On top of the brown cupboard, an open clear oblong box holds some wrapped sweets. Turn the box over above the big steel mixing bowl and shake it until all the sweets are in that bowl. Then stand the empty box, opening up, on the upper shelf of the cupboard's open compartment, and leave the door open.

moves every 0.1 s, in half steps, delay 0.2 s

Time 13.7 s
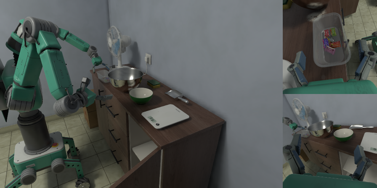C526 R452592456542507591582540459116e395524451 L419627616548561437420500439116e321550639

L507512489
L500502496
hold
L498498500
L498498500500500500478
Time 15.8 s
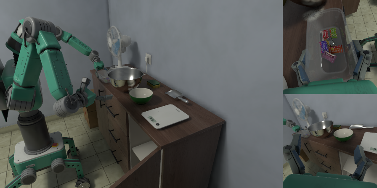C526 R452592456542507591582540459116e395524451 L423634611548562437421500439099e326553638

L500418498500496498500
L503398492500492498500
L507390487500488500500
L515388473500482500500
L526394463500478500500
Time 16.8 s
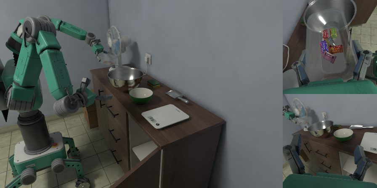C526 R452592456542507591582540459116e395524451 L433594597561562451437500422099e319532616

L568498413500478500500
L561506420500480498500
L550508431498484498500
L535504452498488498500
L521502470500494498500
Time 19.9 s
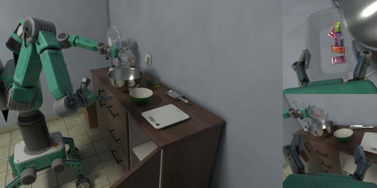C526 R452592456542507591582540459116e395524452 L474586583590517459492597522099e344566631

L492468477553506455500
L489466475553502453500
L485464472551500453500
L483464470551498455500e505500494
L482466466551496457500e503486488
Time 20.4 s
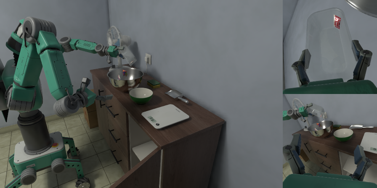C526 R452592456541507591582540459116e395524452 L473578578591500459529571564099e346574635

L480468462553494455500e504478482
L480476462551492457500e506478481
L481482468544492463500e506478479
L484484476533494471500
L488490483522496480500
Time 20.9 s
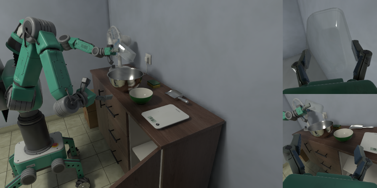C526 R452592456542507591582540459116e395524452 L469572570590485459544526586099e346570632

L491470489513498487500
L494438495
L496448500
L496512502
L498534502
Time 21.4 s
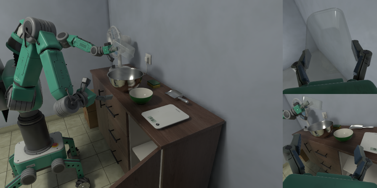C526 R452592456542507591582540459116e395524452 L467563565588477458543502590098e345564629

L500482504
L496460502
L494510497
L498534500
L500484502
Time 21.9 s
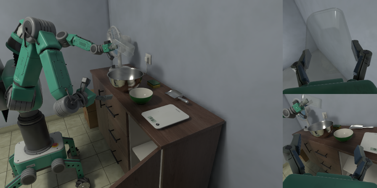C526 R452592456542507591582540459116e395524452 L467563565588478458543502590098e345563628

L496438502
L492452499
hold
hold
hold
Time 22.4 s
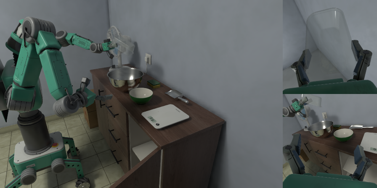C526 R452592456542507591582540459116e395524452 L467560565588478458543502590098e344561628

hold
hold
L496496502
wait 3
L494498501493500505500
L490502503487500513500
L483508504474500521500
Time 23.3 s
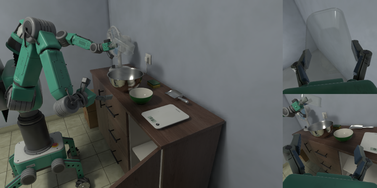C526 R452592456542507591582540459116e395524452 L467560566588478458543502590098e344561628

L479512506461500530500
L475518507450500539500
L471520507443500544500
L469522507439496546500
L471520509437494545500
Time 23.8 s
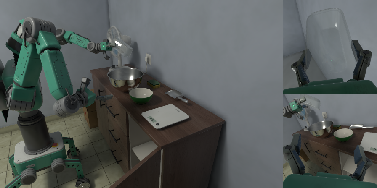C526 R452592456541507591582540459116e395524452 L463564567592487463539535585098e340557628

L471520507435490543500
L471522509435488541500
L471522509435486539500
L471522509435482539500
L471522507435480539500
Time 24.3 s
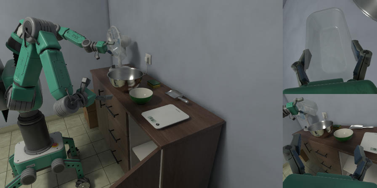C526 R452592456541507591582540459116e395524452 L456570569596506471510586551098e333549627

L471520507436478537500e485476486
L471520509436474535500
L471522509436472533500
L471522507436470531500
L471520509436468531500
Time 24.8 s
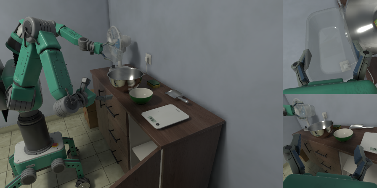C526 R452592456541507591582540459116e395524452 L450576571595524480474596494098e328542625

L471520509436464529500
L471520509439462528500
L471522509439460526500
L471520509439460526500
L471520507441458524500
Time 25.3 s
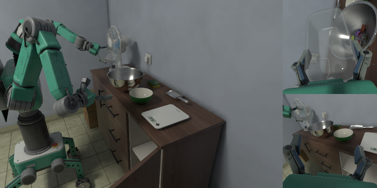C526 R452592456541507591582540459116e395524452 L443582573590542489462566436098e325540624

L473520505443456522500
L475520505449458521500
L477514506456464517500
L483508506468474513500
L487504505479482508500
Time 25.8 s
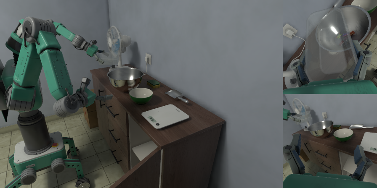C526 R452592456542507591582540459116e395524452 L436588575582557497484517403098e325541626

hold
hold
hold
B500498500
B500492500
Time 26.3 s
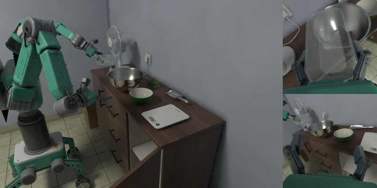C526 R452592456542507591582540459116e395524452 L434590575579562498498500400098e324541627

B500483500
L498498496 B500474500
B500465500
B500457500
L503496492500498500500 B500449501
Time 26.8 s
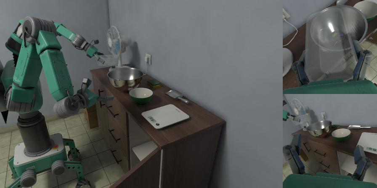C526 R455592450542507591582540459116e398524446 L437590570579561498497500400098e327541622

B501443501
B501438500
B500433500
B500430500
B500427500
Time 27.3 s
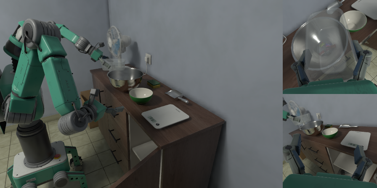C526 R468592428542507591582540459116e412525423 L450590548579562498498500400098e341541598

B501426500
B500426500
B501426500
B500428500
B500432500
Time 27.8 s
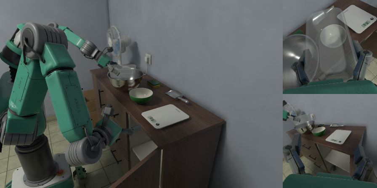C526 R488592392541507591582540459116e430524391 L470590512579562499498500400098e359541566

B500437500
B501442500
B501448501
B500456501
B500464500
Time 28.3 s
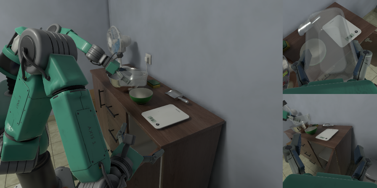C526 R505592363541507591582540460116e446524362 L487590483579562499498500400098e375541536

B500472500
B500480500
B500490500
hold
hold
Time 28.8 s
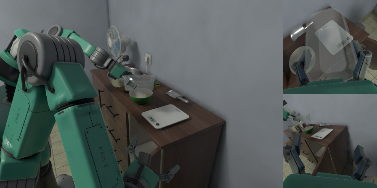C526 R512592350541507591582540460116e455524347 L494590470579562499499500400098e383541522

hold
hold
hold
hold
hold
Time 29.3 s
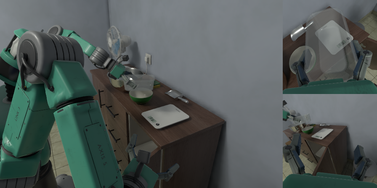C526 R512592351541507591582540459116e455524347 L494590470579562499498500400098e384541521

hold
hold
L496498500
L491504491
L482516480
L472532463500498500500
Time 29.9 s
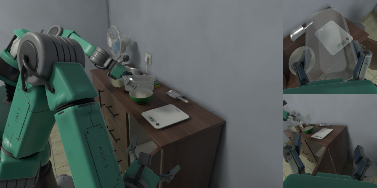C526 R512592350541507591582540460116e456524346 L494590470579562499499500400098e384541520

L462548446500496500500
L453564431500496500500
L448576422500496500500
L446586422500496500500
L448592424500496500500
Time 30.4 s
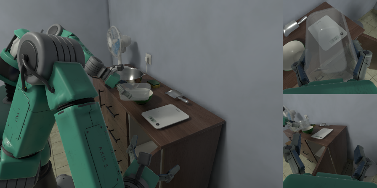C526 R512592350541507591582540460116e456524346 L487600459579562500501500400098e387539515

L453596431500496500500
L459600437500496500500
L465608448498496500500
L470612461498496500500
L477618475500496500500
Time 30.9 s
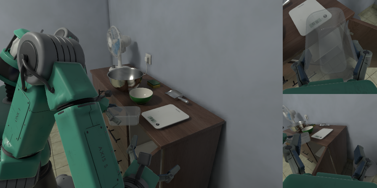C526 R512592350541507591582540460116e456524346 L475625440579562504504500400098e402543501

L483620490500496500500
L491620509500496500500
L499618526500496500500e549588489
L509614543500496500500e538584502
L518606556500496500500e526580517
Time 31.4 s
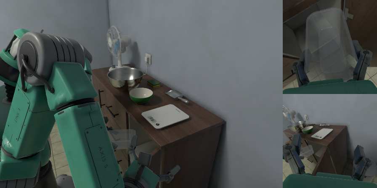C526 R512592350541507591582540460116e455524346 L470656435579562506508500400098e421563492

L531598568500496500500e517576530
L540590575500496500500e510574535
L550584582e504568541
L555576582500498500500e500564540
L566568580e499558532
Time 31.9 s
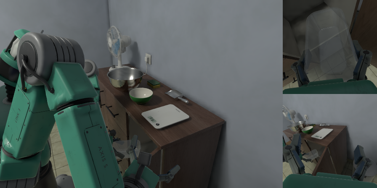C526 R512592350541507591582540460116e455524346 L477684449578561509512500401098e427584496

L575560572e500554520
L584552563e503554506
L589544550
L591534534
L590530524
